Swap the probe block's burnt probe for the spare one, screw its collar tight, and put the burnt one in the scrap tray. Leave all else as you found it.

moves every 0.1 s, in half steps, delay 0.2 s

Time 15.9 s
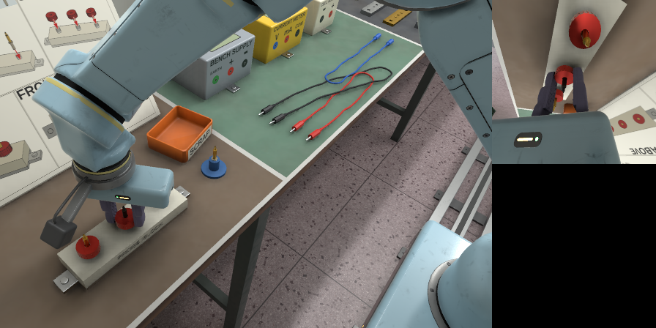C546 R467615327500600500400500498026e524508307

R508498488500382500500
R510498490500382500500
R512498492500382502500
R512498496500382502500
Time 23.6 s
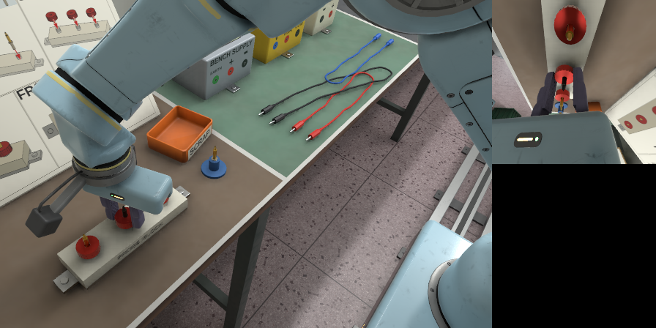C546 R467614327500600500400500509027e523509304

R506500486500382502500
R510500488500384502500
R510500490500384502500
R512500492500384502500
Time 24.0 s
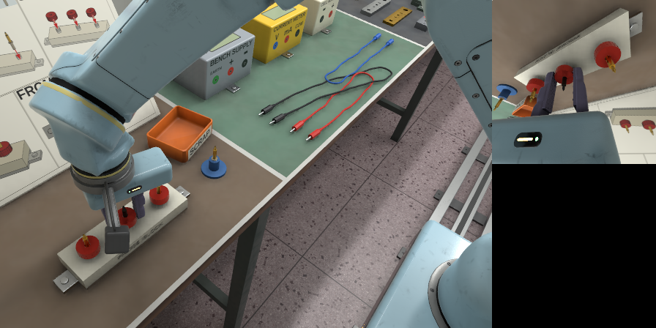C546 R467614325500600500423500436027e525507310

R514500496500382502500
R514500498500384500500
R514500502500384500500
R512500504500382502500
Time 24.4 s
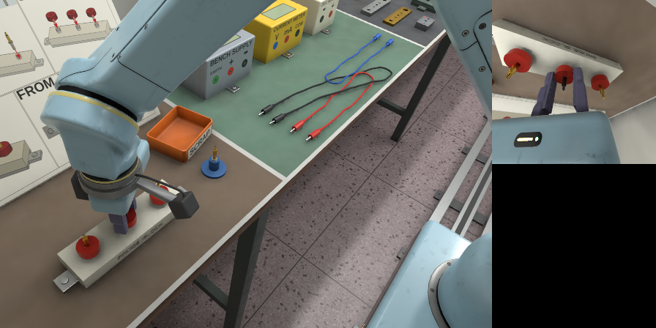C546 R470614323500600500501500400027e528506319

R512500508500382502500
R510500510500384500500
R506500510500388500500
R504500512500388502500
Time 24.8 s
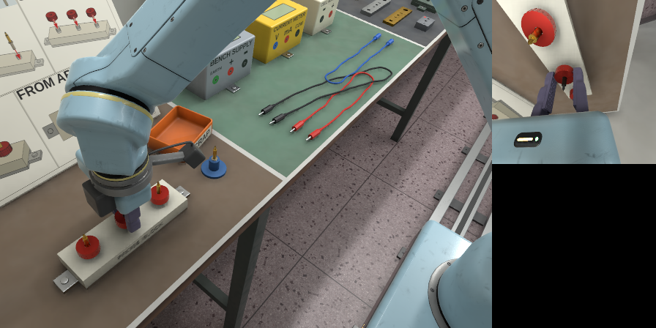C546 R472614325500600500578500437027e531506329

R502500512500388502500
R498500512500390502500
R496500510500392502500
R494500510500392502500
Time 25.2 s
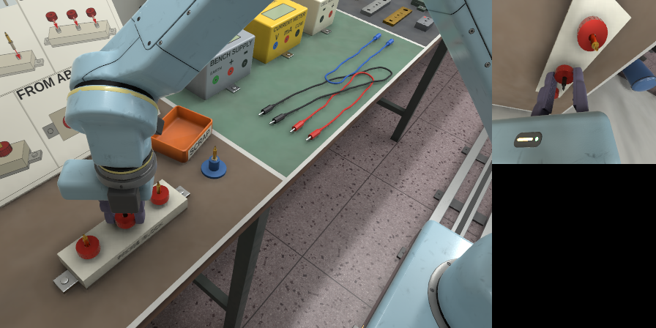C546 R473614327501600500599499516027e533508338

R492500508500392502500e504524544
R492500506498404502500e506530552
R492500504498424502500e504526540
R496500502498450502511e502516522
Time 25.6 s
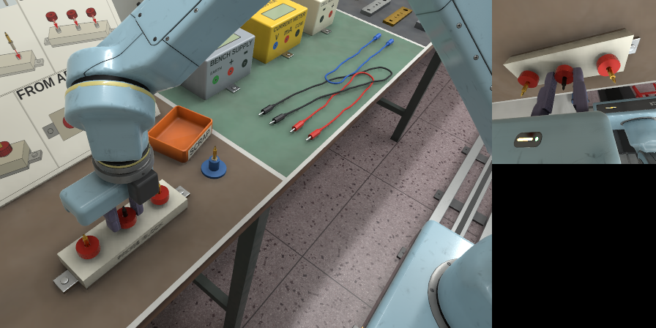C546 R472614329500600501557499582027e533513347

R498500500498476502500
hold
hold
hold
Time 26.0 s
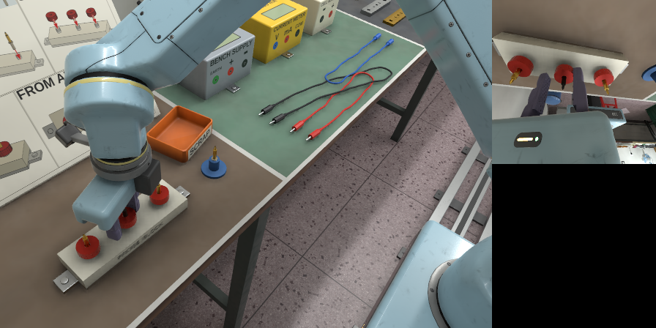C546 R471614330500600500529500596038e534516352

hold
R504502502500522498500
R508502504500548498500
R510500498500574500500e500472464
R512498494500594500500e500468454
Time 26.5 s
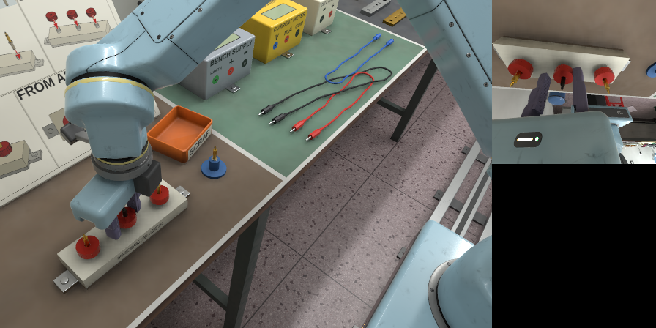C546 R472614330500600500545500589038e534515351

R508498488500600500500
R508500488500604500500
R506500484500606498500
R502498484500608498500
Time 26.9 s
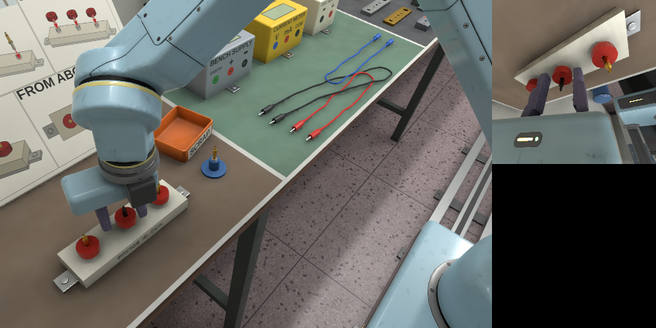C546 R474614328500600500593500536038e534510342

R498500484500608500500
R496500484500610500500
R492500484500612498500
R488500488500612498500
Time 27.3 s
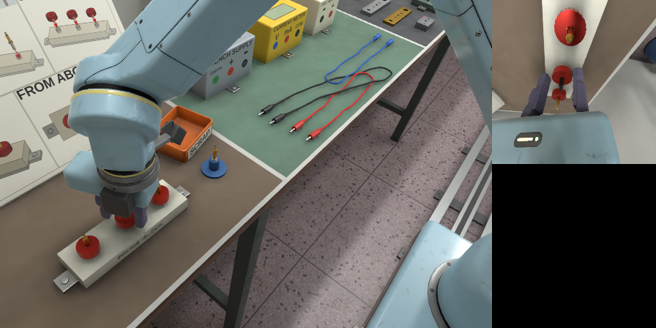C546 R474614325500600500594500465038e533507335

R486500488500618500500
R484500494500618500500
R484500496500616498500
R484500500500616498500
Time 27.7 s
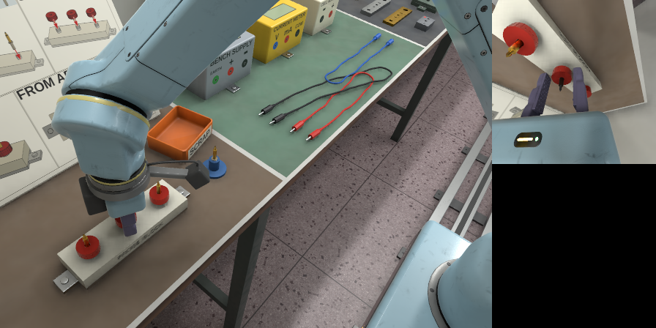C546 R471614323500600500534500406038e530506325

R482500504500618500500
R484500508500618500500
R486500510498616498500
R490500512498618498500
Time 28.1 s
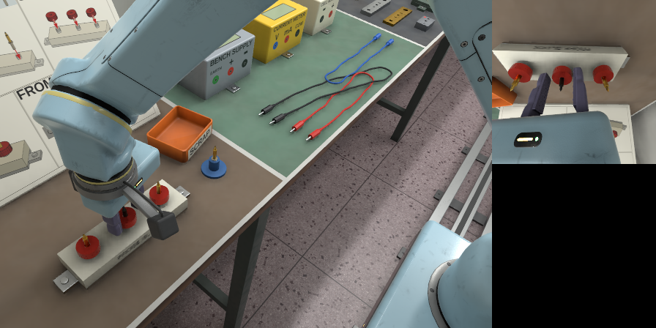C546 R468614323499600500449500414038e527506316

R492500516500616498500
R496500518500616500500
R500500518500616500500
R504500518500618498500
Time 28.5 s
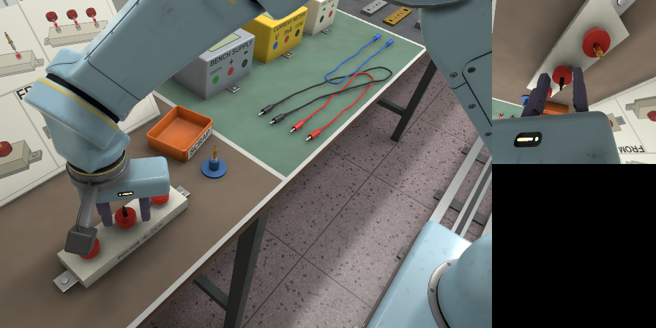C546 R465614327500600500400500496038e523509306

R508500516498618498500
R512500514500618500500
R514500510500618500500
R516502506500616500500
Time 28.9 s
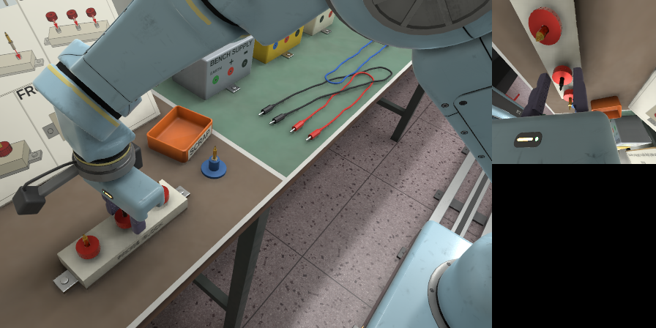C546 R467613330500600500427500568038e522510300

R516502506500616500500
R518500500498616498500
R516500496498608498500
R508500492500584500500
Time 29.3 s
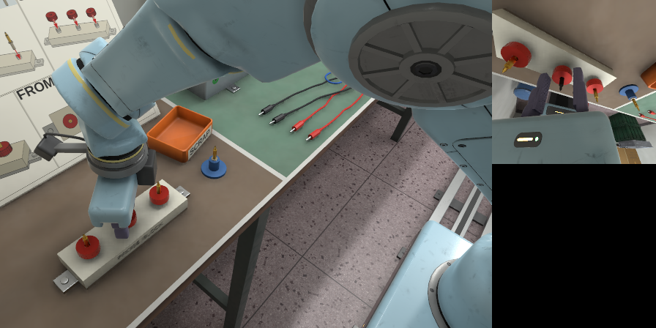C546 R470614331500600500507500600038e520513290

R504500492502556500471
R502500494500526500500
R500500498500508500500
R500500500500500500500
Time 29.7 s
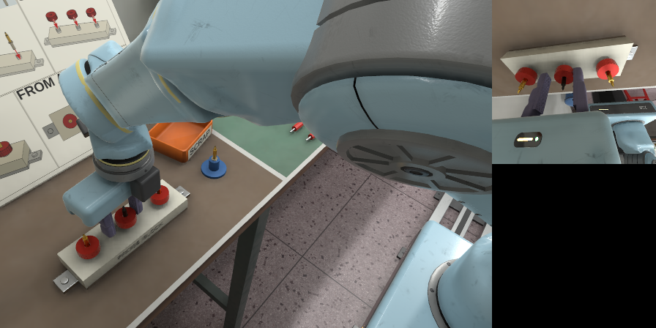C546 R472613330500600500559500581034e519516282

hold
hold
R500500500
hold
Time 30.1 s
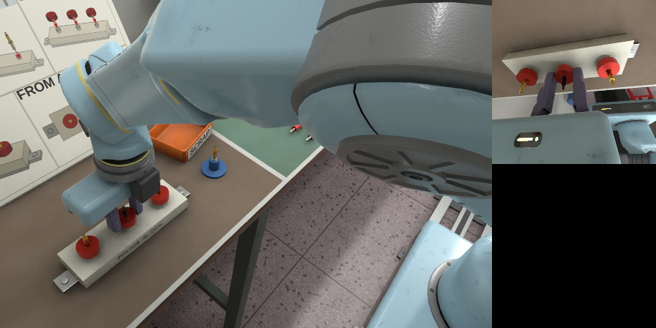C546 R472613329500600500559500580027e519516281

hold
R498500502500478500500
R496500502500450500500
R492500502500420500500
R488500502500396500500
R488500500500384502500
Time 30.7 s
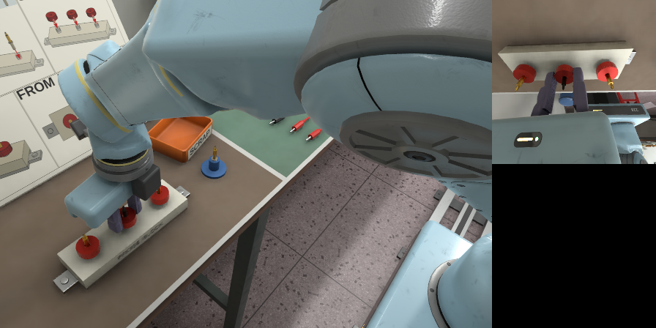C546 R471613330500600500544500590027e520515284

R488500496500384502500
R488500494502384502500
R490500490502382502500
R492500488500382502500
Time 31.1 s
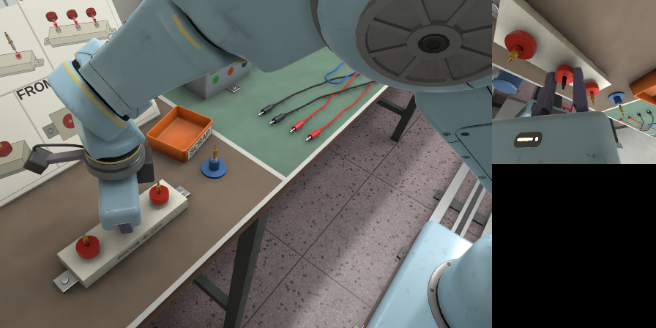C546 R469613330500600500464500593027e521511294

R494500486500382500500
R498500486500382502500
R500500486500384502500
R504500486500384502500
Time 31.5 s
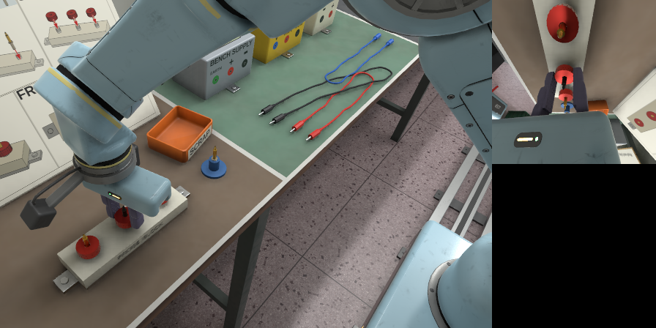C546 R467613328500600500405500530027e523509303

R506498486500382502500
R508498488500384502500
R510498490500382502500
R512498494500382502500
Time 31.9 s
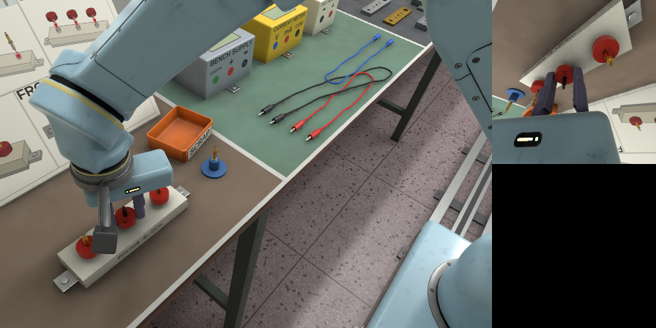C546 R467613325500600500416500445027e525507311

R514498496500382502500
R514498500500384502500
R514498502500382500500
R512498504500382500500
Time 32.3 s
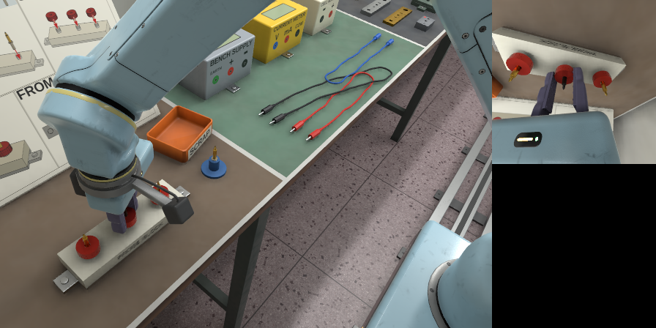C546 R469613323500600500490500401027e528506319

R512498508500384502500
R508498510500386502500
R506498512500388502500
R504498512500390502500
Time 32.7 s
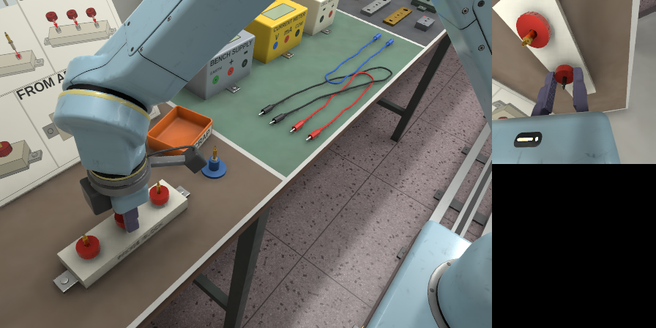C546 R472613325500600500578500438027e532507331

R502498512500388502500
R498498512500390502500
R496498512500392502500
R494500510500392502500
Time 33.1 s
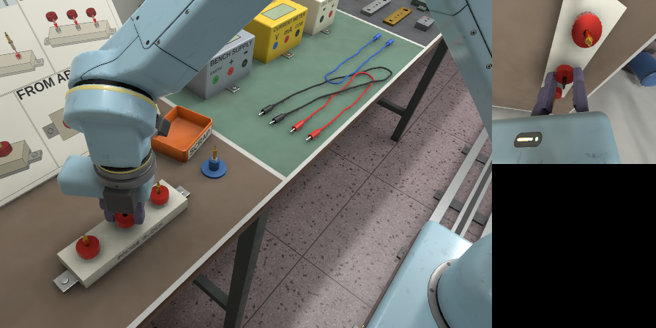C546 R473613327500600500599500517027e533509340

R492502508500394502500e502524544
R492500508500404500500e502532550
R492500506500424500500e502528540
R496500502500452500500
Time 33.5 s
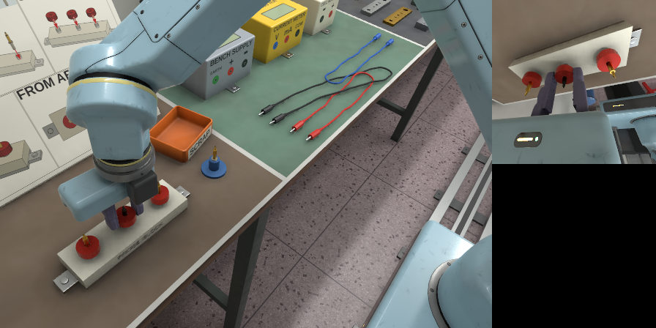C546 R472613329500600500564500577027e534512347

R498500500500478500500
hold
hold
hold
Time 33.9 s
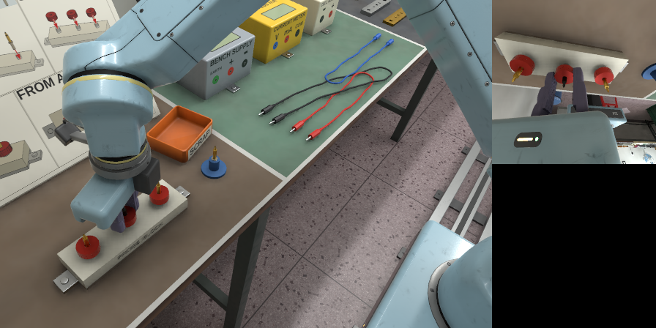C546 R471613330500600500529500596027e534516352

hold
R500498500
R500492500
R500480500
R500470500
R500462500
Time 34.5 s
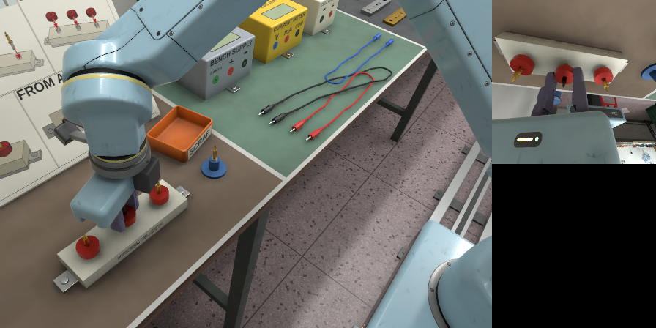C546 R471612330500600500529500596027e535515352

R500458502500502500500
R494460508500518500500
R486464514500538500500
R486476514500566498500
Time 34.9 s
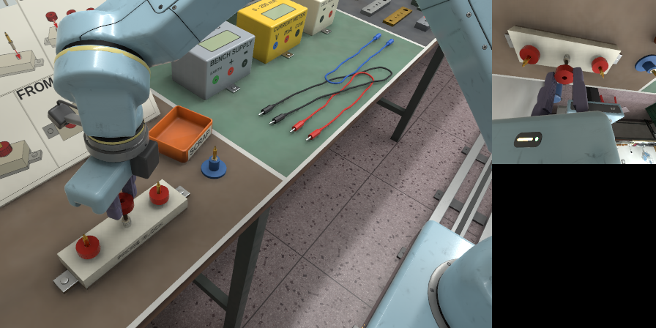C546 R471605330500600500530500595027e538512351

R488490514500590498500
R486496514500602500500
R484498516500604500500
R482500518500604500500
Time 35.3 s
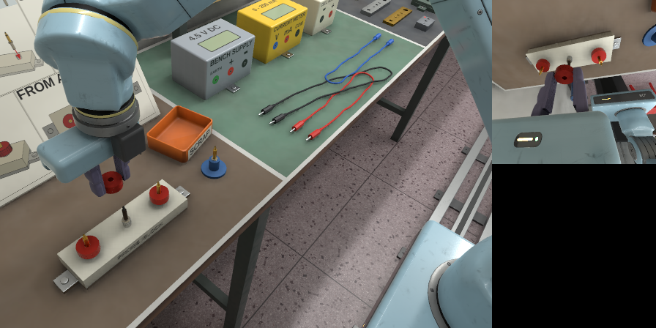C546 R468599333500600500570500571027e538509347

R482504518500604500500
R484510518500604500500
R486516516500604500500
R488524514500600498500
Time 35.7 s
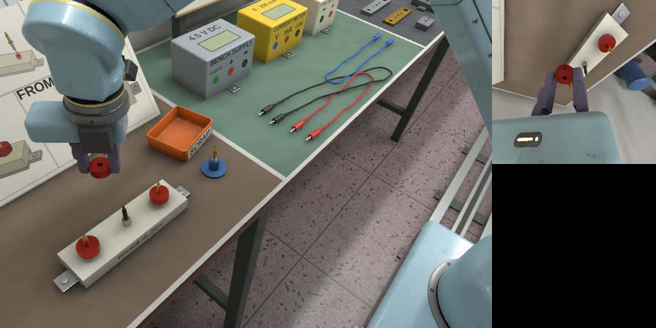C546 R464600337500600500600500501027e535509343

R488532512500592498500e478514490
R488554512500558500500
R490574512500520500500
R494574508
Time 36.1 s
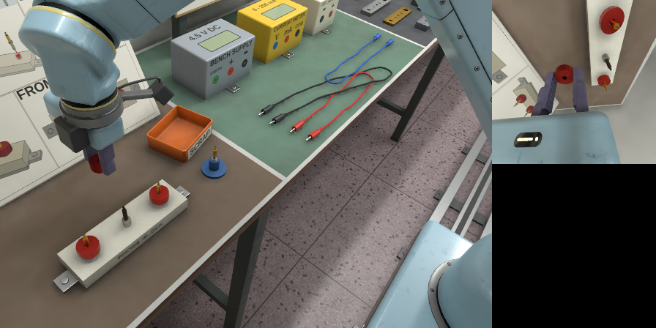C546 R461604340500600500573500432027e531511339

R498560502
R500542500
R500526500500500500511
R500510500
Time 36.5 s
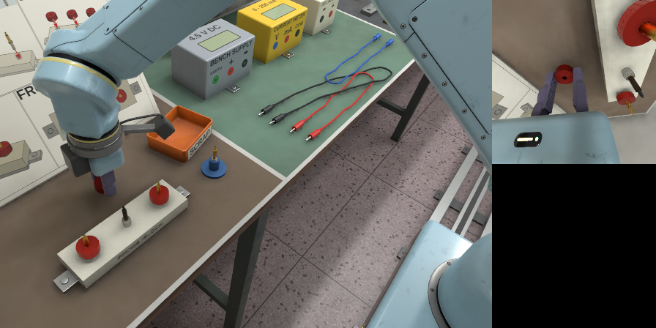C546 R460619342500600500567500426027e525519341

hold
R500500500
hold
hold
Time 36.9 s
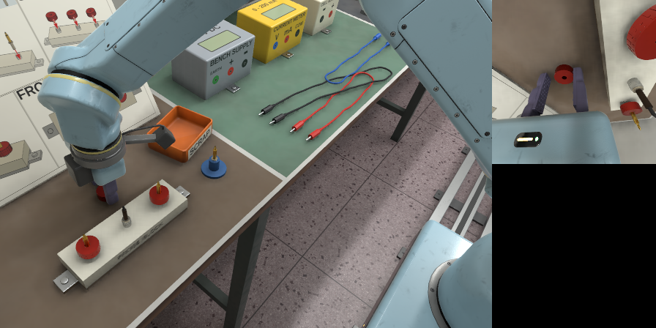C546 R460623342500600500567500426038e523520342

R502498498
R504494496
R502484496
R500472498
R500458500
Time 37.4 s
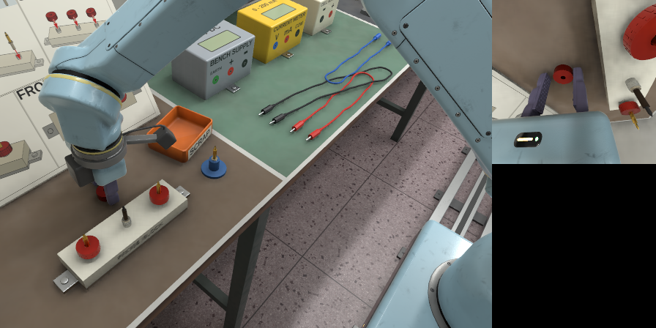C546 R460622341500600500567500426038e524520341

R502446500
R504434494
R510426484500500500478
R526432460
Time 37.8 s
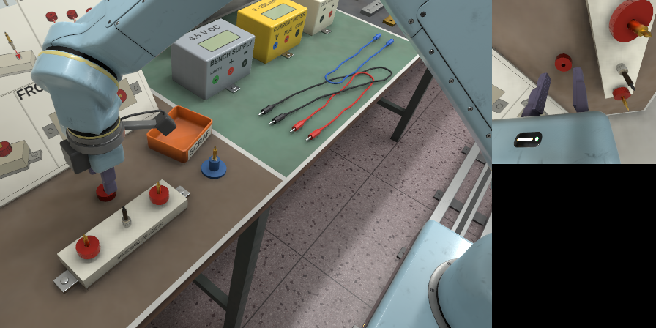C546 R461614341500600500567500426038e527515340

R540452440
R542488436
R536516444500500500500
R522534468
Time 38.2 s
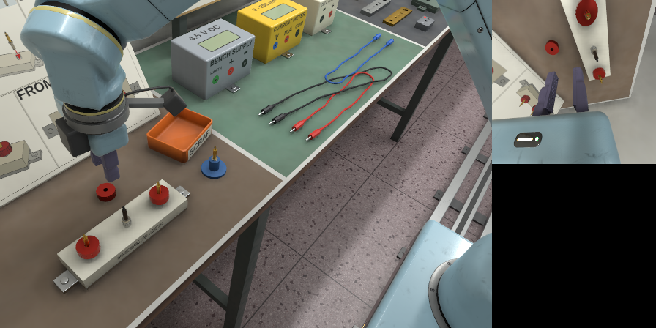C546 R466600333500600500567500426019e535505334

R508542488
R500546500
R498540500
R498530504
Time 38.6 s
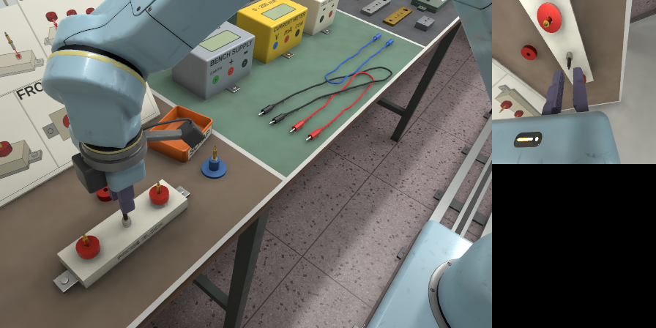C546 R471606325500600500567500426016e535504331

R496520506
R496508504
R498502502500500500484
hold
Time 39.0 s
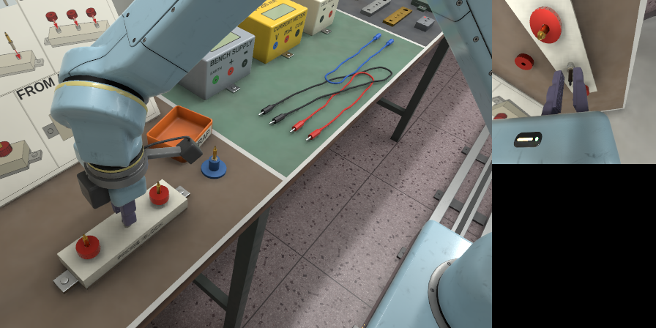C546 R470613326500600500567500426016e531507333

R500500500
hold
hold
hold
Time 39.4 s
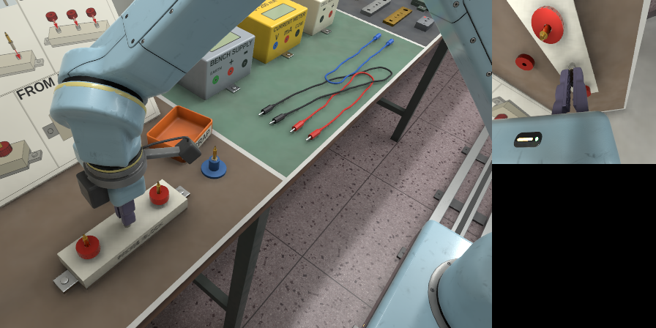C546 R470613326500600500567500426005e531508333

hold
hold
R500486500
R500470500
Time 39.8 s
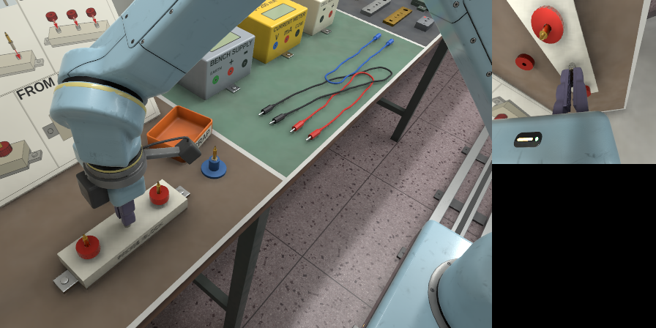C546 R470613326500600500567500426005e531508333

R500456500
R502454506
R512468538506498494500
R520484574514496486500
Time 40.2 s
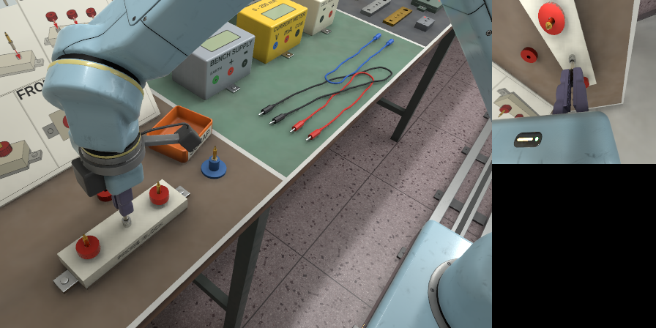C546 R470606326500600500567500426005e533505332

R527496598518496480500
R529498608520494478500
R531500614522494478500
R531500614522494478500
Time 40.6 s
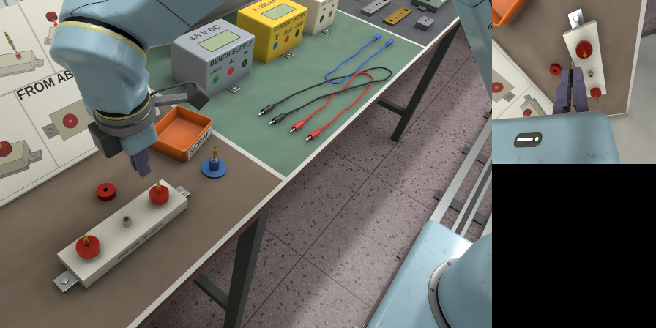C546 R475603343511599510569500428005e536504334

R531500612522494478500
R529502608522494480500
R525508592520494482500
R520516574516494486500e488524520
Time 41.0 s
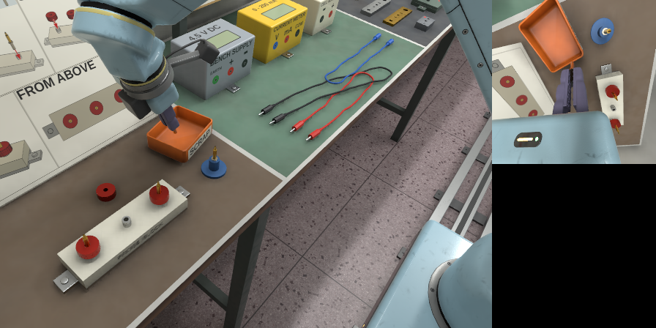C546 R482602367525593526572500431005e534507337

R512522546510496492500
R506522522
R502514506
hold
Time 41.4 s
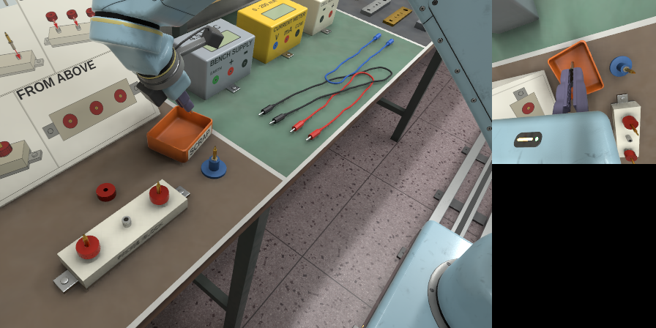C546 R486606381532588535574500433005e531512341

hold
R500500500
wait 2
R500514500
R502526500
R502536500
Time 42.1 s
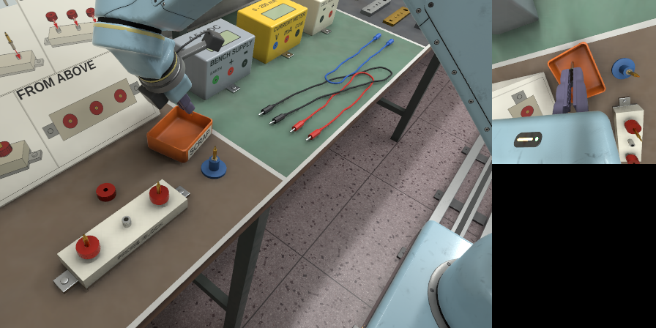C546 R486607381532588536574500433005e530513342

R502538500
R500532500
R500520500
R500508500
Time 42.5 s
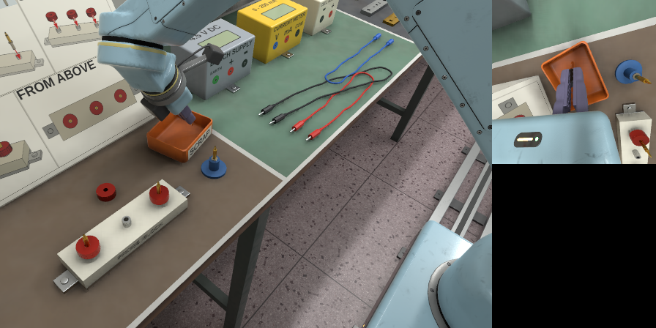C546 R486614381532588536574500433005e528516343

hold
hold
R500500500500500500510
hold
hold
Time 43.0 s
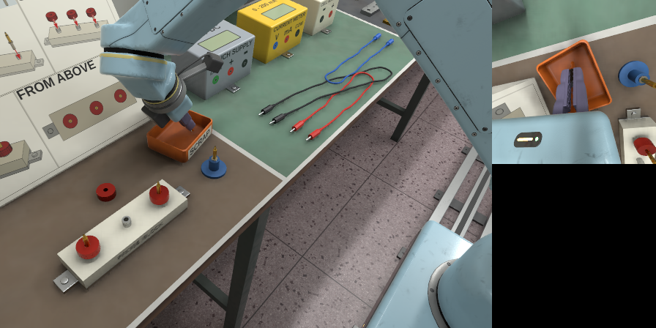C546 R486617381532588536574500433005e527517344

hold
hold
R502500498
R502492498
